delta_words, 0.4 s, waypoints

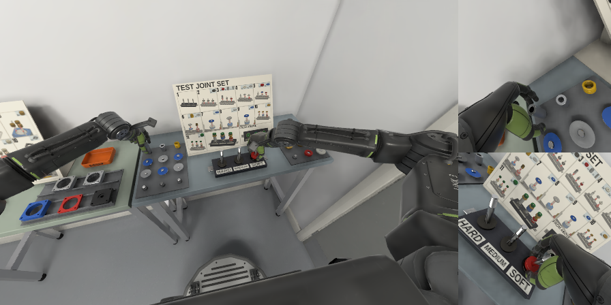R 112 490 427, 1 100 1, -44 0 90, 26, tips 15 26 124, 24 68 125, 6 67 125, -10 42 56, -22 41 51. L -361 478 465, 1 100 0, 32 0 -95, 47, tips 15 -16 124, 24 -78 126, 6 -78 126, -10 -40 66, -22 -39 60. Base. Head -10 48. Camera 1332, 0 75 67, 100 0 0

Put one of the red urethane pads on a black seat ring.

R down 1 near 1 tipaway 0 close 14t500501500i500500500m500500500r500501499l501499501 L right 0 close 11t500495500i500507500m500506500r500500500l500500500 B500500500
